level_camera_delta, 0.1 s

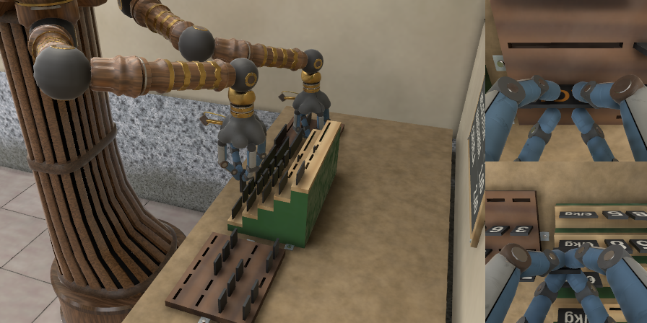R -9 696 1110, 0 100 0, 92 1 40, 6, tips 0 -13 177, 12 -2 176, -1 13 176, -13 2 176. L 242 820 1564, 6 100 -2, -40 5 92, 27, tips 0 24 178, 23 0 179, 0 -23 179, -24 0 178. Base. Camera 880, -1 51 86, 100 1 0

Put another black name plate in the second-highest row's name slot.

R538477533500500500494t500515490i480506487m504479486r522493485 L500499500500500500501t500500500i500500499m500500500r500500500 B500500500
